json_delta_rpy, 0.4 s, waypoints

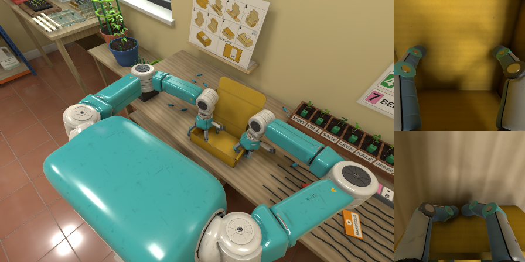R 440 -152 22, 1 8 -100, -68 73 5, 21, tips 0 -11 119, 13 0 120, 0 23 118, -24 0 119. L 419 50 15, 0 2 -100, -72 -69 -2, 119, tips 0 66 123, 67 0 123, 0 -66 123, -66 0 123. Base. Camera -51 -229 733, 51 34 -79, 59 -81 3

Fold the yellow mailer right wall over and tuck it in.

{"right": {"position": {"x": 1.2, "y": 2.3, "z": 3.8}, "rotation": {"roll": 0.5, "pitch": 0.1, "yaw": 0.1}, "grip": 0.00, "thumb": {"thumb_x": 0.0, "thumb_y": 24.0, "thumb_z": -15.3}, "index": {"index_x": -34.5, "index_y": 0.0, "index_z": -26.7}, "middle": {"middle_x": 0.0, "middle_y": -26.3, "middle_z": -13.7}, "ring": {"ring_x": 27.4, "ring_y": 0.0, "ring_z": -13.6}}, "left": {"position": {"x": -1.4, "y": -0.2, "z": -8.1}, "rotation": {"roll": 1.7, "pitch": 0.5, "yaw": -0.1}, "grip": 0.92, "thumb": {"thumb_x": 0.0, "thumb_y": -3.0, "thumb_z": 1.0}, "index": {"index_x": -7.7, "index_y": 0.0, "index_z": 1.9}, "middle": {"middle_x": 0.0, "middle_y": 1.0, "middle_z": 0.8}, "ring": {"ring_x": 1.6, "ring_y": 0.0, "ring_z": 0.6}}}
